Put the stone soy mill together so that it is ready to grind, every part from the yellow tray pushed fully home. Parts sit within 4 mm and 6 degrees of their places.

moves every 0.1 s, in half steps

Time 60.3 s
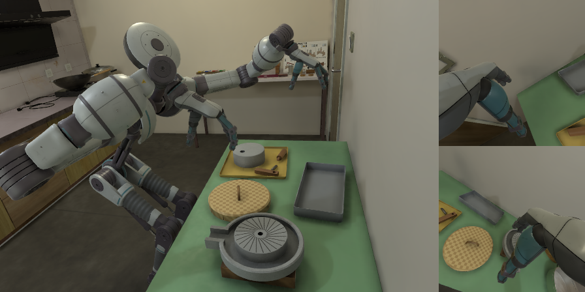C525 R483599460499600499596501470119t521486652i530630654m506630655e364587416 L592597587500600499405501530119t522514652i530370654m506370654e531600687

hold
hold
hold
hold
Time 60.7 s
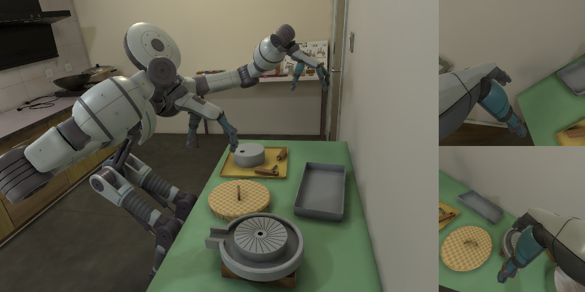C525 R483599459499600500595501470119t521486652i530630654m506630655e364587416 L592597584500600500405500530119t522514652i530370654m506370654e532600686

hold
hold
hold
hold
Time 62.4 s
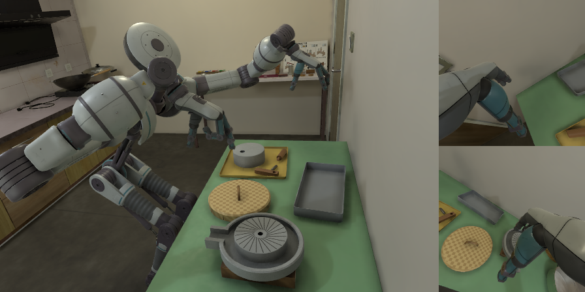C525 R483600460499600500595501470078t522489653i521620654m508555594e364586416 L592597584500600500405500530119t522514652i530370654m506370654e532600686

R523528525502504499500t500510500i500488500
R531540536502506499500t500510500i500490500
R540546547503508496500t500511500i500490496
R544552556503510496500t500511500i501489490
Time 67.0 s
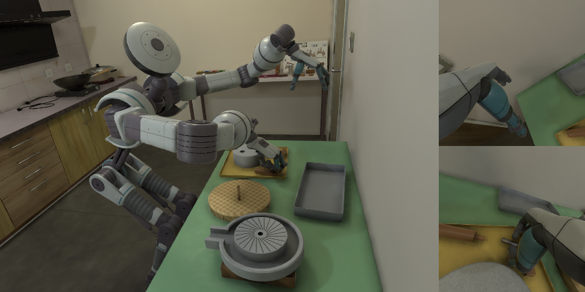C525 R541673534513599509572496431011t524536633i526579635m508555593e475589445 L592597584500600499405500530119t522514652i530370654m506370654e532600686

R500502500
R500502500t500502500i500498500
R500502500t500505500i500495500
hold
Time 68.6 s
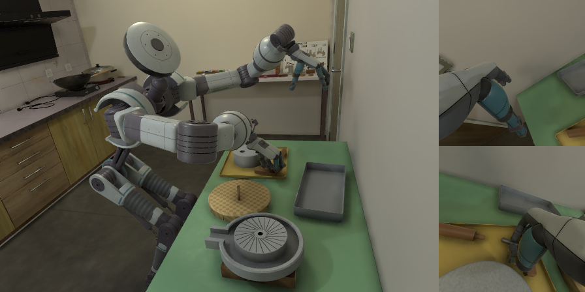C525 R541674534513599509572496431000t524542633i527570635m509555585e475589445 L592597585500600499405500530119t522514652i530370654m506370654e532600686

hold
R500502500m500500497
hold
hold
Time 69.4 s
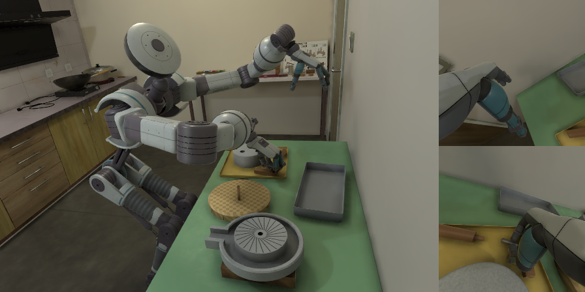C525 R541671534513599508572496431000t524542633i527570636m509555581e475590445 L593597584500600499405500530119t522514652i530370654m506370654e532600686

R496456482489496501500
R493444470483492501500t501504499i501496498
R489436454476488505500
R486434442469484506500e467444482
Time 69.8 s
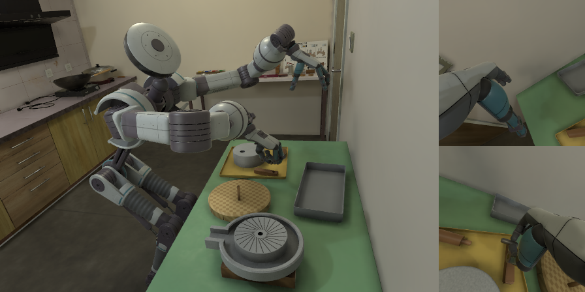C525 R539660526511599495577488437000t524542633i527570636m509555581e471580443 L592597585500600499405500530119t522514652i530370654m506370654e532600686

R485438430467484505500
R481446423465484505500
R481452418463482506500
R480456416463482506500
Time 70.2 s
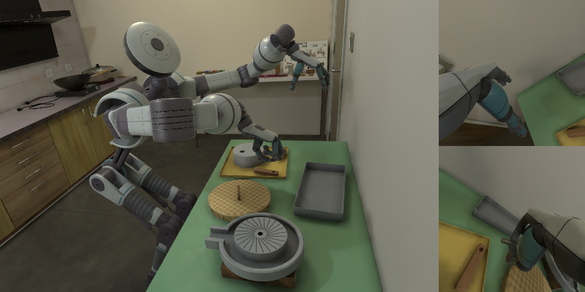C525 R535648509510596472585478452000t524542633i527570636m509555581e462569438 L592597584500600499405500530119t522514652i530370654m506370654e532599686

R478464411465482505500e434466469
R479470408465484505500e432478464
R478476406463484506500e433484465
R478476406462482505500
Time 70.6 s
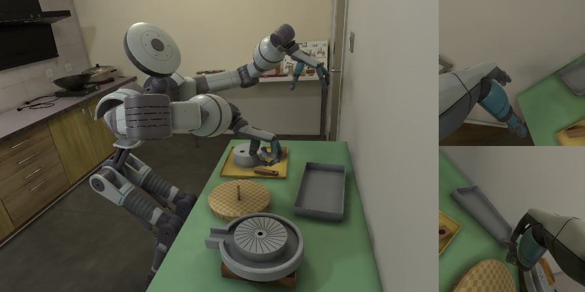C525 R531642489511586450591471470000t524542633i527570636m509555581e448563431 L592597584500600499405500530119t522514652i530370654m506370654e532600686

R475482406463482506500
R477484405465482505500
R478488402465484505500
R475492401464484504500
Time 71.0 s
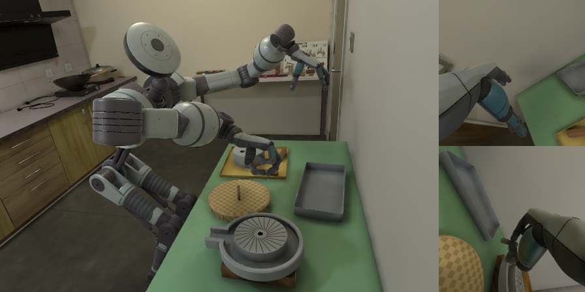C525 R526638469515571432595470489000t524542633i527570636m509555581e430562424 L592597585500600499405500530119t522514652i530370654m506370654e532600686

R475494401464482504500e401528465
R475496401465482505500e395536466
R475500401465484505500
R474502399462482505500
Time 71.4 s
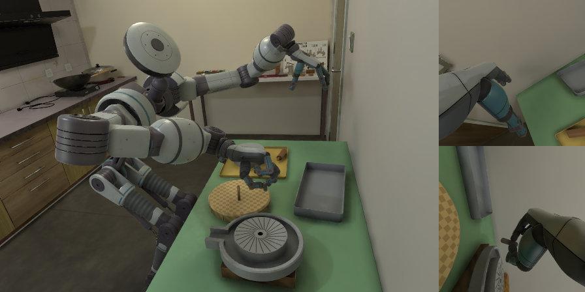C525 R522637448522553418596473509000t524542633i527570636m509555581e409568417 L592597584500600499405500530119t522514652i530370654m506370654e532600686

R474506399462482505500
R474508399465482505500
R473512400465482505500
R473514400465482505500
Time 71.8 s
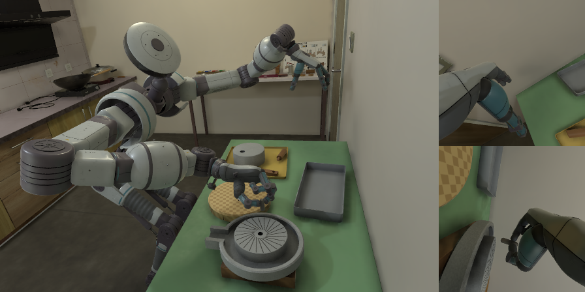C525 R517638427532532411595482527000t524542633i527570636m509555581e384582413 L592597584500600499405500530119t522514652i530370654m506370654e532600686

R475516410469484504500
R481514423475486503500
R487512444481490502500
R492508464487494502500
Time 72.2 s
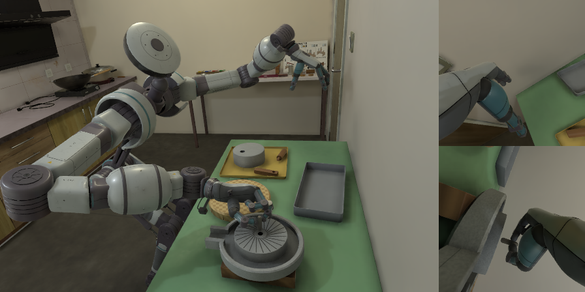C525 R513640413539518410592490538000t524542633i527570636m509555581e364601415 L592597584500600499405500530119t522514652i530370654m506370654e532600686

R496504482493496499500
R499502494497498499500
R500500500
hold
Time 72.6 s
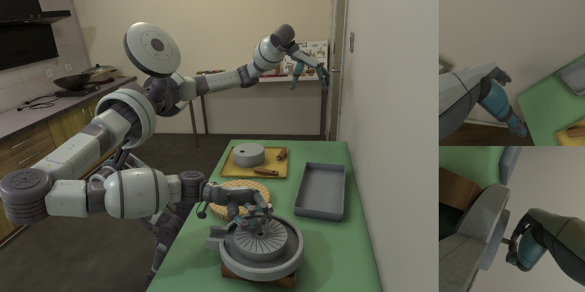C525 R513640411540515410592490539000t524542633i527570636m509555581e362604416 L592597585500600499405500530119t522514652i530370654m506370654e532600686

Rt501505499i501495498
R501502502501500497500t501507497i501493496
R500506504499500494500m500501499
R500510504499500494500t501508497i501492496m500501498
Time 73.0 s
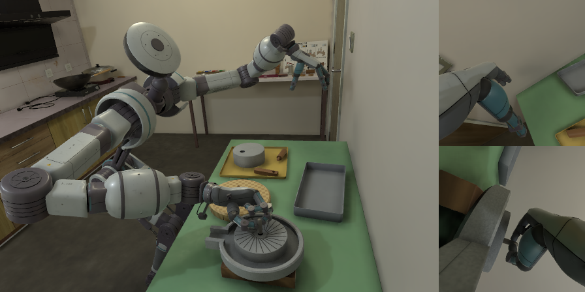C525 R513641412540514410591488539000t525543633i527570635m509556580e362603416 L592597584500600499405500530119t522514652i530370654m506370654e532600686

R502512504497500495500t501507497
R501510502
R501512502
R500512500
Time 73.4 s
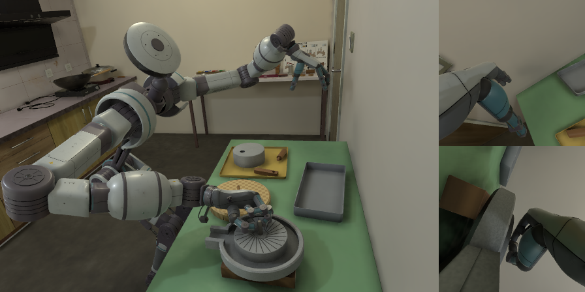C525 R513643412541512410591487539000t524543633i527570635m509556579e364601415 L592597584500600499405500530119t522514652i530370654m506370654e532600686

R500512500
R499516498
R502498499
R501496497
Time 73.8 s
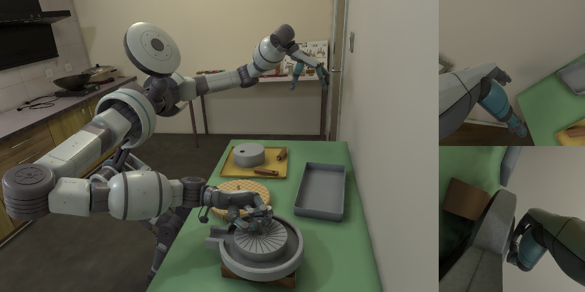C525 R514643412541513410591487539000t524543633i527569635m509556579e365601415 L592597585500600499405500530119t522514652i530370654m506370654e532600686

hold
R500498500
hold
hold
R500498500502500499500t501504498i501496498
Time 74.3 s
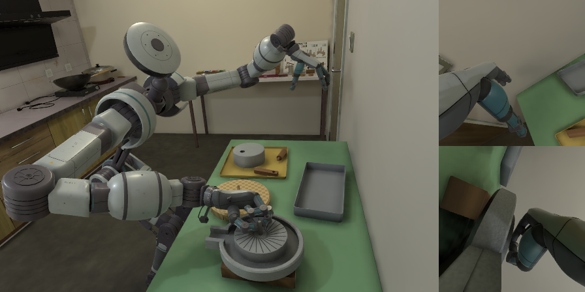C525 R514643412541513410591487539000t524543633i527569635m509556579e365601415 L592597584500600499405500530119t522514652i530370654m506370654e532600686

Rt500501500i500499500
Rt500499500i500501500
hold
R499496498506500504500t500499500i500501500
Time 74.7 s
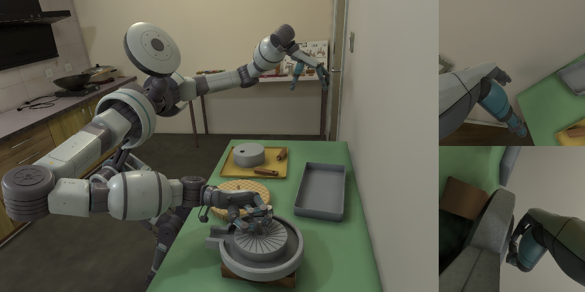C525 R514643412541514410591487539002t524541633i527571636m509556579e364601415 L592597584500600499405500530119t522514652i530370654m506370654e532600686

R501494497515500508500i500501500
R500488496526500512500t500497500i499504500
R500484496533500513500t500496499
R501484497536500516500m500500501
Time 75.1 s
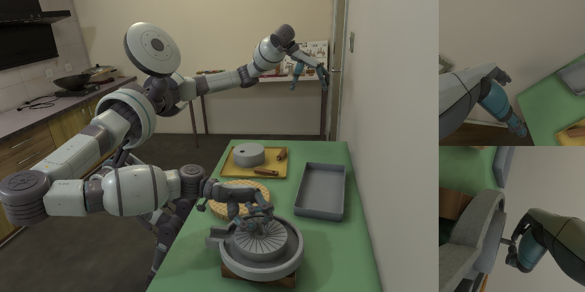C525 R513642411538534414592487536007t524538633i527574636m509556579e360605417 L592597584500600499405500530119t522514652i530370654m506370654e532600686

R503484496537500518500t500504500i500497500m500498514
R502484495539500517500i501495500
R502482495538500515500i501495500
R501484497538500515500t501504500i501494500m500501503
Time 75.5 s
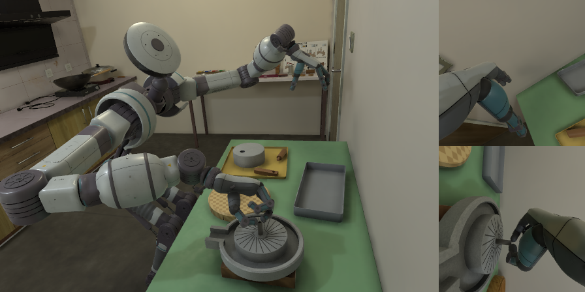C525 R514639411533559426594489533000t524542633i527570636m509554593e360605417 L592597584500600499405500530119t522514652i530370654m506370654e532600686

R501486497537500518500t500504500i500495500
R502488495537500518500t500504500
R503490496539500517500t500504500i500500499
R501496497539500517500t500504500
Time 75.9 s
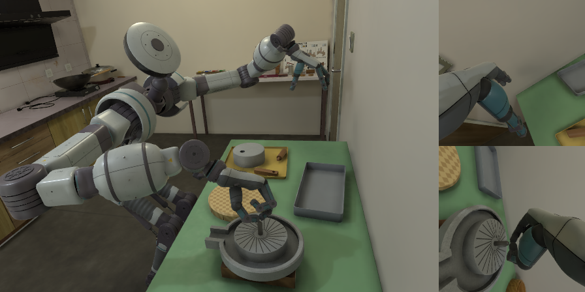C525 R514638411524580445595492531000t524547633i528566636m509554593e363600416 L592597585500600499405500530119t522514652i530370654m506370654e532600686

R501498497539500517500t500504500
R501500497536500516500t500500499i500499500
R503500496536500516500t501503498i501495498m500500499
R503502496537500518500t502508495i502490495m500499496
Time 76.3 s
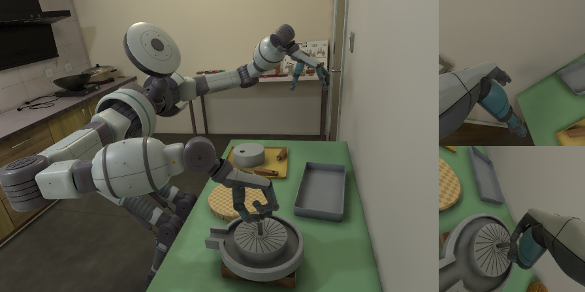C525 R513639411514593467596496529000t524549633i528565635m509554592e368593415 L592597585500600499405500530119t522514652i530370654m506370654e532600686

R501502497539500517500t502514492i503486491
R502500499539502517500t502511495i502490494m500500496
R501500497536502516500t501506497i501495497m500500496
R501500497528500513500t500501499i500499500m500500496
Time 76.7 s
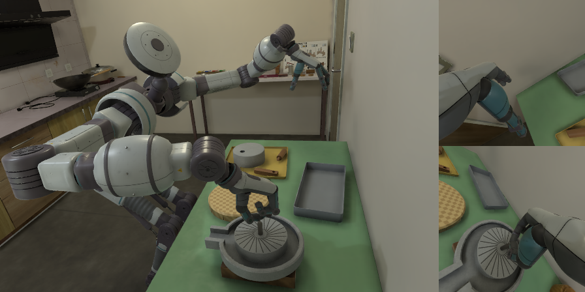C525 R513639412503600493596500528000t524549632i529564634m509554587e374585414 L592597584500600499405500530119t522514652i530370654m506370654e532600686

R502502499522500509500t500499500i500501501m500500496
Rt500499500i500501501m500500496
Ri500501500m500501498
Rm500501500
Rt501503498i501497498m500500502
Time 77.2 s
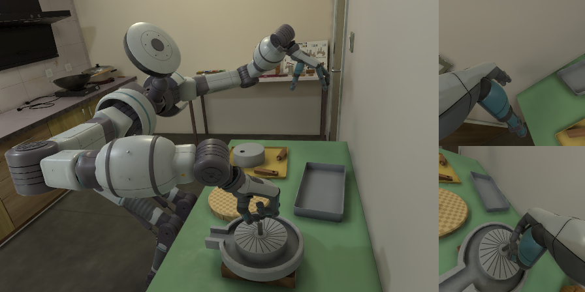C525 R513639412500600500596501528000t524548633i528566635m509555583e377582414 L592597585500600499405500530119t522514652i530370654m506370654e532600686

Rt502509495i502491495
R499502498t503515492i503486491m500500499
R497504499t502510495i501491494m500500496
R497510499t501504498i500496498
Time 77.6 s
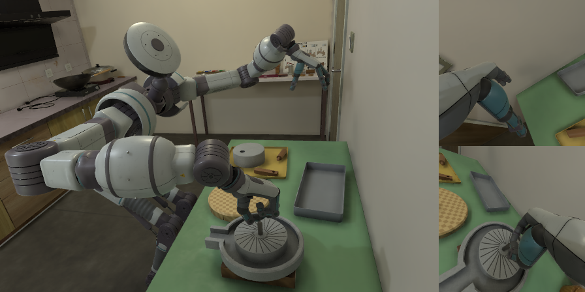C525 R513640412500600500596501528000t524550631i529564634m509555583e377583414 L592597585500600499405500530119t522514652i530370654m506370654e532600686

R496512502t501500500i500501500m500500496
R498516501t500497501i497503501m500500497
R498518501t500497501i499503501m500501500
R498520501m500501503
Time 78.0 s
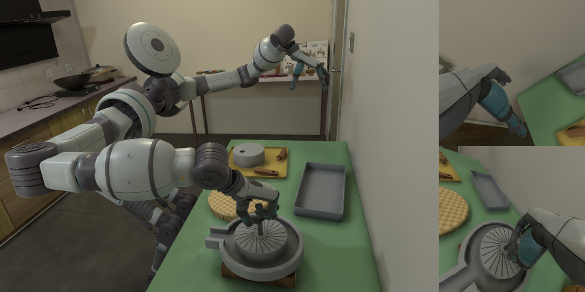C525 R512642412500600500596500528000t524548631i529565633m509555579e377584414 L592597585500600499405500530119t522514652i530370654m506370654e532600686

R498528501501500502500t501505498i501496499m500500505
R499534498t502511495i502491495m500500503
R498540496t503514494i502488494m500500499
R498546496t502513495i499490496m500501497
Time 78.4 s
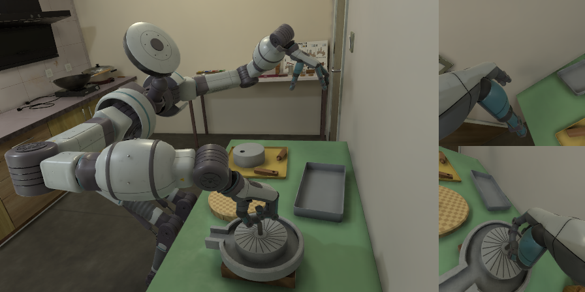C525 R512643413500600500596500528000t524550629i532562630m509555583e377584414 L592597585500600499405500530119t522514652i530370654m506370654e532600686

R498550496
R498552496i502489496m500500498
R497552495t505513496
R499550494t502496504i499504504m500499513
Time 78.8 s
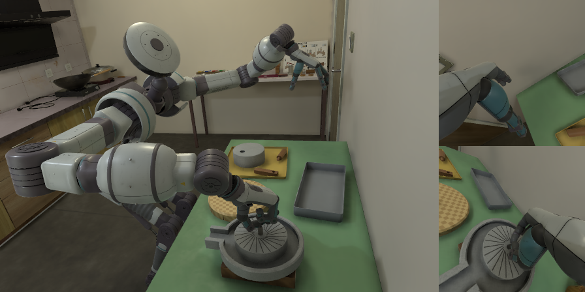C525 R512646413500600500596500528000t521550629i529563631m509555580e377584414 L592597585500600499405500530119t522514652i530370654m506370654e532600686

R499546494t502500504i499502504
hold
hold
R500522496
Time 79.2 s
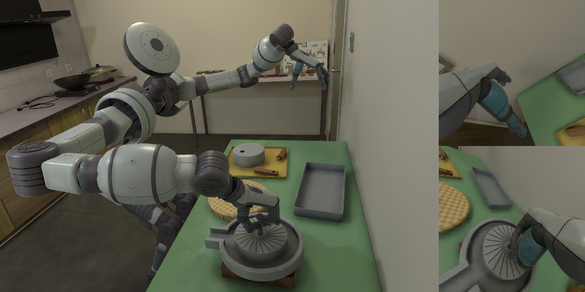C525 R512647413500600500596500528000t522550630i528564632m509555593e377584414 L592597585500600499405500530119t522514652i530370654m506370654e532600686

R500504500
R500500504t503500503
R500498513501496502500t503499501i500501501
R499494536500492500500t503505498i501495498m500500498e502504499
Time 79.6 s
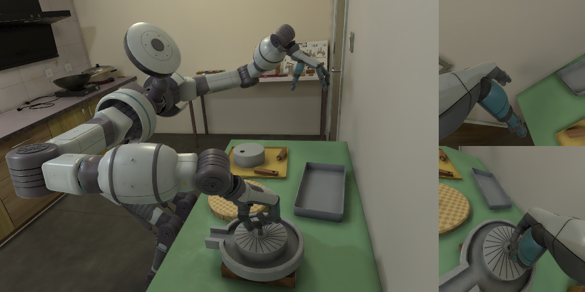C525 R513646414499600500596501529000t523549633i528566635m509555593e377584414 L592597584500600500405500530119t522514652i530370654m506370654e532600686

R501490559500486500500t503511494i502489493m500499496
R504490582500482500500t503515492i503485491
R505490599500478500500t503515492m500500496
R504494611500476500500m500500496
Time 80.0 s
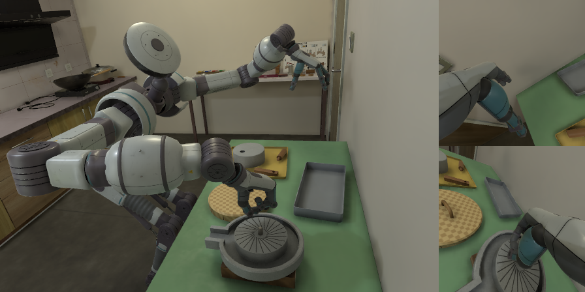C525 R513644430499600499592501540000t523550632i528564634m509554589e379582414 L592597584500600500405500530119t522514652i530370654m506370654e532600686

R501496615503474501500m500500496
R502498616503474501500t504516492m500500496
R504498615503476501500t503512494i502490494m500500496
R504498615502476499500t502507496i501494497m500500496
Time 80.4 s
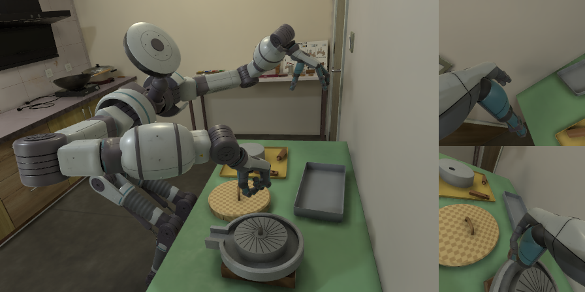C525 R514643453499600500583501556000t523550633i528564634m509554583e385576414 L592597584500600500405500530119t522514652i530370654m506370654e532600686

R502500616502474499500t501502498i500499499m500500496e546470505
R502502616502474499500t501499499i500501500m500500496e554470506
R504500615503476501500i501502500m500501499e562466509
R504500615503476501500m500501502
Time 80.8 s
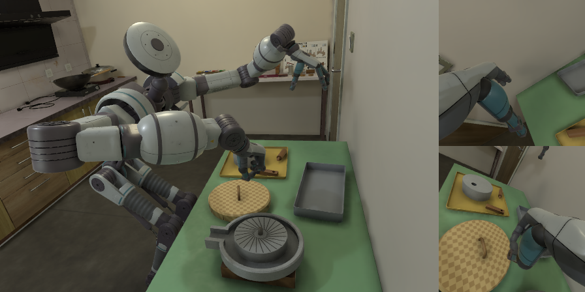C525 R514643477499600500572501569000t523549632i528566635m509555579e395569415 L592597584500600500405500530119t522514652i530370654m506370654e532599686

R505502617502474499500m500500504
R505504617502474499500t501503499i500497499m500500505
R504504615502476499500t501509496i501491496m500500503
R502506616503476501500t502514492i502486492m500500499
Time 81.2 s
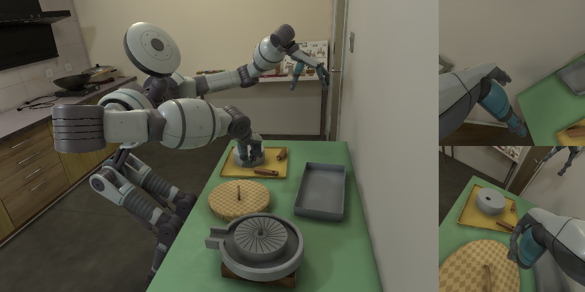C525 R515644501499600500558501581000t524550632i529565634m509555584e411560419 L592597585500600500405500530119t522514652i530370654m506370654e532600686

R504504615503474501500t502510494i502491494m500500496
R504506615502474499500t502505497i501496497
R504508615502476499500t501500500i499500500m500500496
R504508615502476499500t500497501i496504502m500500497
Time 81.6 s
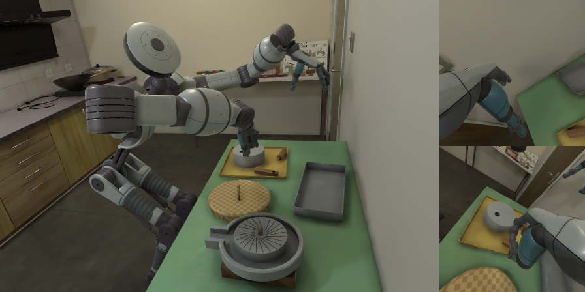C525 R515645525499600500543501590000t524550631i531564634m509555580e430554427 L592597584500600500405500530119t522514652i530370654m506370654e532600686

R504512615503476501500m500501500
R504514615503474501500m500500503
R505518613502476499500t500502499i500498499m500500505
R504520602502478499500t501509496i501491495e590522546
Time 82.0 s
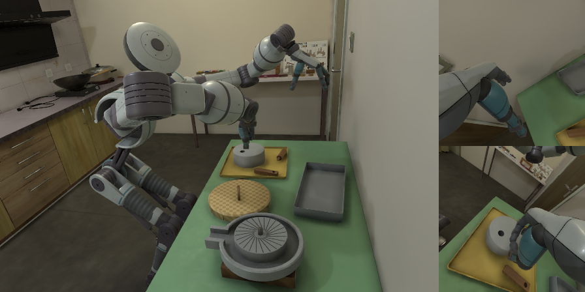C525 R516648548498600500526501597000t524548632i529567635m509555581e451551438 L592597584500600500405500530119t522514652i530370654m506370654e532600686

R503518585502482499500t502514492i502486491m500500501e576550530
R501516559502486499500t502511494i501489493m500500497e555560514
R502510537502492499500t502506497i502494497e534536511
R501506517502496499500t502501499i502499499m500500496e516518506
